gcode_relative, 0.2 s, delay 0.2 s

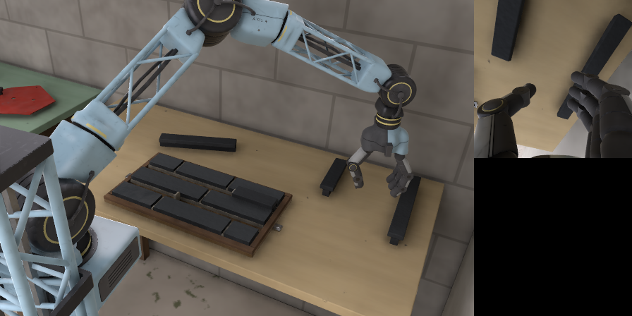R 644 -554 96, 1 -3 -100, 26 -96 3, 63, tips 0 -45 176, 30 42 178, 0 42 178, -30 42 178. Base. Camera -466 -561 836, 79 29 -54, 36 -93 2

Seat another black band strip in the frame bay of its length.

G91 G1 X11.6 Y-27.9 Z-2.5 A0.4 B-0.3 C-6.4 S63.7
